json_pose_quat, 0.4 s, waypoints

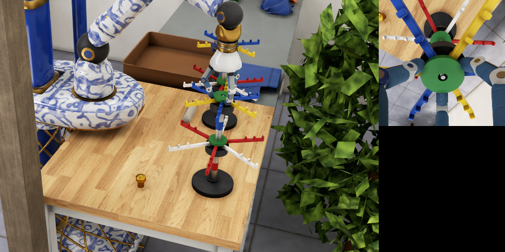R 555 -174 346, 3 0 -100, 99 10 3, 51, tips 0 -33 146, 29 17 148, -29 17 148. Base. Camera 773 -1548 1132, -19 82 -55, 96 27 7
{"arm": {"position": [0.555, -0.174, 0.346], "rotation": [0.011, 0.672, 0.740, 0.011], "gripper": 0.051, "thumb": [0.000, -0.033, 0.146], "index": [0.029, 0.017, 0.148], "middle": [-0.029, 0.017, 0.148]}, "base": [0.000, 0.000, 0.000]}

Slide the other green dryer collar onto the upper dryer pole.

{"arm": {"position": [0.555, -0.174, 0.345], "gripper": 0.074, "thumb": [0.000, -0.046, 0.146], "index": [0.039, 0.022, 0.148], "middle": [-0.038, 0.022, 0.148]}}
